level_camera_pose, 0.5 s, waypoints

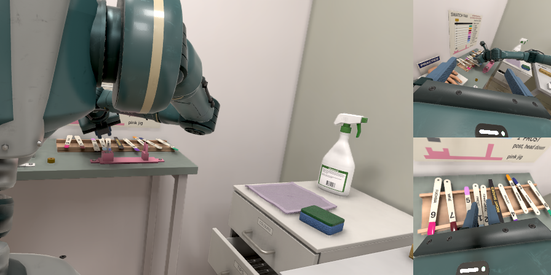R -294 263 1046, -5 63 78, 87 -35 34, 20. L -519 46 741, 62 18 77, 78 -4 -62, 110. Camera 318, 3 22 98, 99 -13 0
R427566512495563578587465534020 L370511435562518577578496438110

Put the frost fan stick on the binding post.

R421568522495563578587465534020
